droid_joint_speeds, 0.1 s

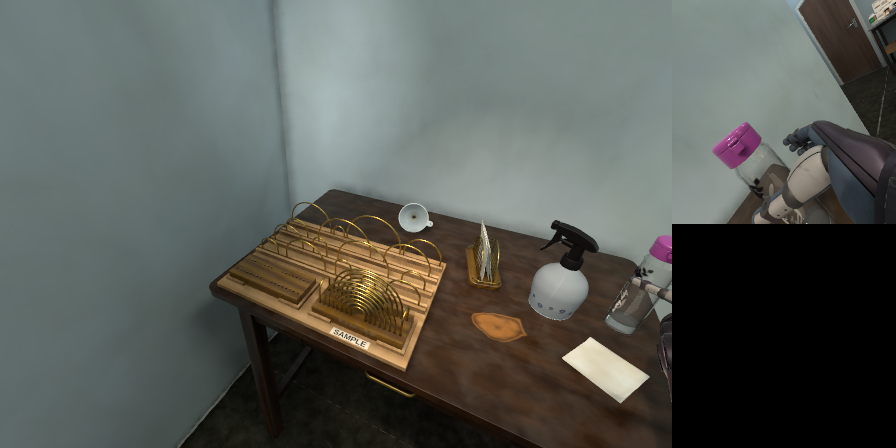R joints 34 30 3 76 -10 -37 116, 675 -445 882, 98 13 -18, 13 -99 0, 81, tips 12 -8 104, 18 86 105, 3 86 105, -11 86 102, -23 84 88. Torso joints 522. Base. Head 14 32. Camera 139 19 1265, 82 20 -53, 24 -97 0

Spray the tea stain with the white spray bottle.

[-0.58, 0.21, 0.22, 0.87, 0.30, -0.34, -0.09, 0.00, 0.000, 0.011, -0.006, 0.001, -0.012, 0.001, 0.000, 0.000, 0.000, 0.000, 0.000, 0.000, 0.000, 0.000, 0.000, 0.000, 0.000, 0.000, 0.00, 0.00, 0.00]
